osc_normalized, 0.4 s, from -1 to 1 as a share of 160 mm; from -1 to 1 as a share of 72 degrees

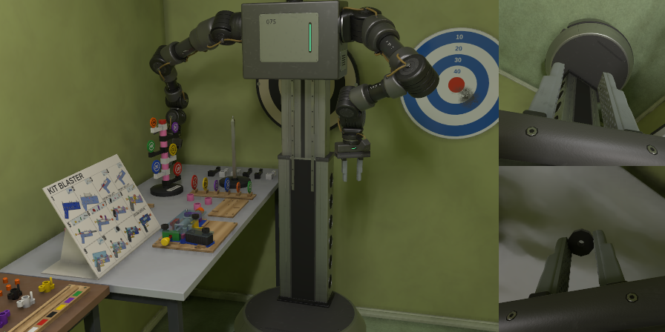R -150 -653 82, 16 -17 -97, -67 -74 2, 25. L 249 250 181, 0 0 -100, 42 -91 0, 37. Base. Camera 2123 557 716, -91 -33 -25, -33 94 -3

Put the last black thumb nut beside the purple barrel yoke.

[-0.169, 0.548, 0.133, 0.029, 0.074, 0.193, 0.73, 0.000, 0.000, 0.000, 0.000, 0.000, 0.000, 0.32, 0.000, 0.000, 0.000]
